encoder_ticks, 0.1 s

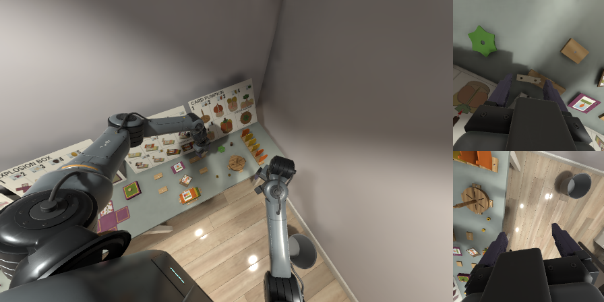R joints 19 -6 -37 89 20 -110 18, 463 5 226, 0 0 -100, 0 -100 0, 94. L joints 49 48 -84 63 -55 -12 7, 458 415 46, 0 0 -100, -100 6 0, 66. Torso joints 772. Base. Camera 209 38 925, 35 27 -90, 62 -79 0
2268,1975,1630,3065,2270,799,2256,94,2608,2592,1095,2770,1418,1909,2125,66,772,0,0,2048

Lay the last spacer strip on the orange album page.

2268,1975,1630,3065,2270,799,2255,94,2605,2592,1095,2767,1422,1909,2124,66,772,0,0,2048
